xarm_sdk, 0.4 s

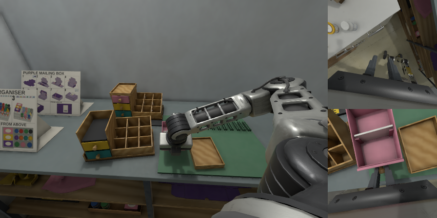R 359 -350 926, 29 -27 -92, -68 -73 0, 15. L 400 341 1158, 0 0 -100, 0 -100 0, 30. Base. Head -43 31. Camera 106 -61 1360, 63 -58 -52, -68 -73 0
right.set_servo_cartesian([359.0, -350.5, 926.0, 179.9, -23.3, -43.0])
right.set_gripper_position(113)
left.set_servo_cartesian([400.1, 340.9, 1158.2, 179.9, 0.1, -0.2])
left.set_gripper_position(232)
base.move(0.0, 0.0, 0.0)
head.move(-42.7, 31.5)

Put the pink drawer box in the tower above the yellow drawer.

right.set_servo_cartesian([369.2, -324.8, 951.1, 179.9, -23.5, -43.0])
right.set_gripper_position(0)
left.set_servo_cartesian([400.0, 341.0, 1158.2, 179.9, 0.0, -0.2])
base.move(-0.2, 0.0, 0.0)
head.move(-42.6, 31.5)
